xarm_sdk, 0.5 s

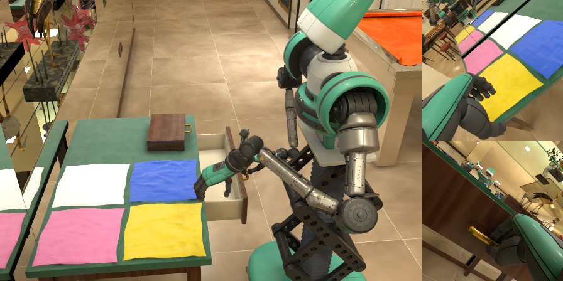R 238 -254 690, 67 0 -74, 74 1 67, 0, tips 15 44 123, 19 55 125, 4 52 124, -12 59 121, -28 60 109. L 421 208 961, -1 -8 -100, -99 15 0, 56, tips 15 -11 125, 21 -82 125, 4 -82 125, -12 -83 121, -28 -85 109. Base. Camera 530 1249 1806, -8 -84 -53, -100 9 0
right.set_servo_cartesian([238.1, -254.0, 689.6, 138.0, 0.5, 90.4])
right.set_gripper_position(0)
right.move_thumb(15.4, 44.1, 122.5)
right.move_index(19.2, 54.8, 124.7)
right.move_middle(4.1, 52.4, 124.4)
right.move_ring(-12.2, 58.6, 120.7)
right.move_little(-27.6, 60.2, 109.1)
left.set_servo_cartesian([421.0, 208.1, 961.0, -179.9, -4.5, -98.9])
left.set_gripper_position(497)
left.move_thumb(14.9, -11.1, 124.5)
left.move_index(21.0, -82.2, 125.3)
left.move_middle(4.4, -82.2, 125.2)
left.move_ring(-12.3, -83.2, 121.4)
left.move_little(-27.8, -84.9, 109.2)
base.move(0.0, 0.0, 0.0)

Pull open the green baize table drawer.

right.set_servo_cartesian([219.3, -254.9, 695.6, 138.2, -0.2, 90.0])
right.move_thumb(19.5, 72.8, 105.7)
right.move_index(20.0, 37.7, 117.2)
right.move_middle(4.6, 46.1, 121.0)
right.move_ring(-12.2, 56.5, 119.7)
right.move_little(-26.8, 57.5, 108.4)
left.set_servo_cartesian([419.4, 208.1, 961.8, -179.8, -4.5, -98.9])
left.move_thumb(14.7, -11.7, 124.6)
left.move_index(21.0, -82.4, 125.3)
left.move_middle(4.4, -81.6, 125.2)
left.move_ring(-12.2, -83.4, 121.4)
left.move_little(-27.7, -84.7, 109.2)
base.move(0.1, 0.1, 0.0)
